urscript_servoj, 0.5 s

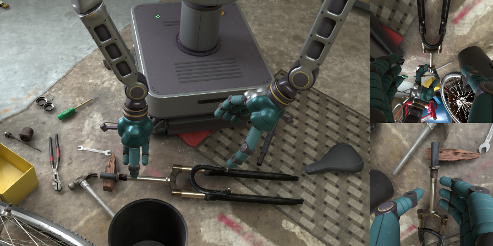R joints 55 109 14 67 25 -27 99, 506 -346 119, 25 -6 -97, -95 16 -26, 44, tips 0 -38 232, 37 34 235, 0 35 234, -37 34 234. L joints 7 96 -7 74 43 21 121, 580 -21 325, -9 -46 -88, 98 -19 0, 175, tips 0 103 232, 37 -101 235, 0 -101 234, -37 -101 235. Torso joints 22. Camera 1372 -421 1402, -62 18 -76, 20 98 7
servoj([0.9546, 1.9019, 0.2521, 1.1642, 0.4391, -0.4672, 1.7266]) # right
rq_move(200) # right
set_thumb([0.000, -0.038, 0.232]) # right
set_index([0.037, 0.034, 0.235]) # right
set_middle([0.000, 0.035, 0.234]) # right
set_ring([-0.037, 0.034, 0.234]) # right
servoj([0.1212, 1.6771, -0.1276, 1.2902, 0.7545, 0.3726, 2.1157]) # left
rq_move(33) # left
set_thumb([0.000, 0.103, 0.232]) # left
set_index([0.037, -0.101, 0.235]) # left
set_middle([0.000, -0.101, 0.234]) # left
set_ring([-0.037, -0.101, 0.235]) # left
set_torso([0.022])

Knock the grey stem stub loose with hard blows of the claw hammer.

servoj([0.9863, 1.9206, 0.2465, 1.0967, 0.4296, -0.3602, 1.7101]) # right
set_index([0.037, 0.034, 0.234]) # right
set_middle([0.000, 0.034, 0.234]) # right
servoj([0.1213, 1.6774, -0.1278, 1.2896, 0.7543, 0.3735, 2.1159]) # left
set_index([0.037, -0.101, 0.234]) # left
set_ring([-0.037, -0.101, 0.234]) # left
